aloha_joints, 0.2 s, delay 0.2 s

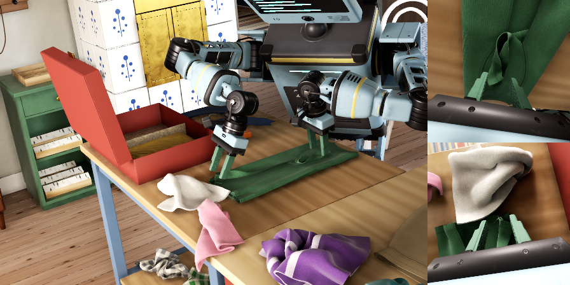R joints 143 23 -116 96 82 -83 105, 597 -170 43, 30 -32 -90, -56 -82 11, 45. L joints 114 25 -77 119 95 -101 60, 376 60 39, -16 -1 -99, -56 -82 10, 45. Torso joints 280. Base. Camera 2024 590 791, -82 -44 -38, -43 90 -11
[1.995, 0.430, -1.351, 2.081, 1.654, -1.757, 1.051, 0.41, 2.499, 0.408, -2.018, 1.675, 1.423, -1.441, 1.833, 0.41, 0.280, 0.000, 0.000, 0.000]

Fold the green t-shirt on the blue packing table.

[2.191, 0.332, -1.564, 2.104, 1.621, -1.749, 1.183, 0.41, 2.476, 0.547, -1.989, 1.822, 1.266, -1.247, 1.992, 0.41, 0.282, 0.000, 0.000, 0.000]
